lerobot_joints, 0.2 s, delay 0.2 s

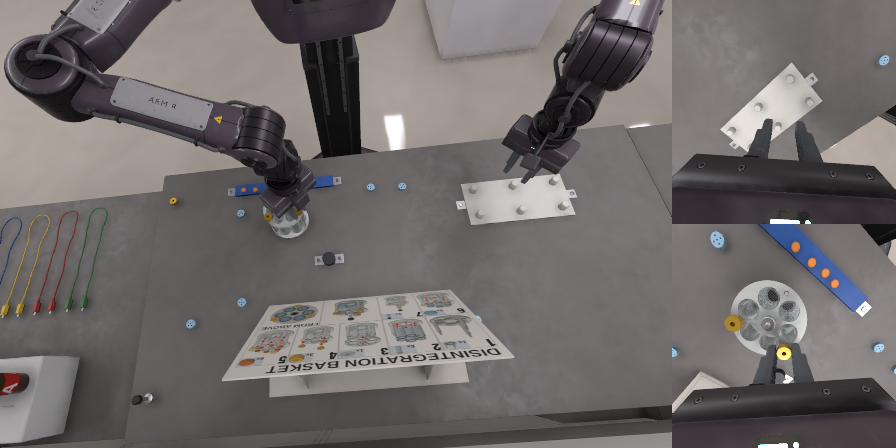R joints 85 40 -106 113 -73 -11 123, 393 -140 101, 0 0 -100, -62 78 0, 19. L joints 111 67 -127 111 -71 1 -99, 421 338 156, 0 0 -100, -77 -64 0, 30. Torso joints 815. Base. Camera 746 -42 790, -40 -2 -92, 14 99 -9
{"right_j1.pos": 85.1, "right_j2.pos": 40.4, "right_j3.pos": -106.2, "right_j4.pos": 112.7, "right_j5.pos": -73.0, "right_j6.pos": -11.1, "right_j7.pos": 122.7, "right_grip.pos": 17, "left_j1.pos": 111.4, "left_j2.pos": 67.4, "left_j3.pos": -126.6, "left_j4.pos": 110.9, "left_j5.pos": -71.4, "left_j6.pos": 1.4, "left_j7.pos": -99.4, "left_grip.pos": 27, "t1.pos": 814.6, "forward.pos": 0.0, "left.pos": 0.0, "turn_left.pos": 0.0}

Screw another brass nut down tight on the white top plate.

{"right_j1.pos": 84.2, "right_j2.pos": 40.1, "right_j3.pos": -105.2, "right_j4.pos": 112.2, "right_j5.pos": -73.8, "right_j6.pos": -11.6, "right_j7.pos": 160.5, "right_grip.pos": 26, "left_j1.pos": 111.2, "left_j2.pos": 67.4, "left_j3.pos": -126.7, "left_j4.pos": 110.8, "left_j5.pos": -71.2, "left_j6.pos": 1.3, "left_j7.pos": -99.5, "left_grip.pos": 27, "t1.pos": 816.0, "forward.pos": 0.1, "left.pos": -0.1, "turn_left.pos": 0.0}
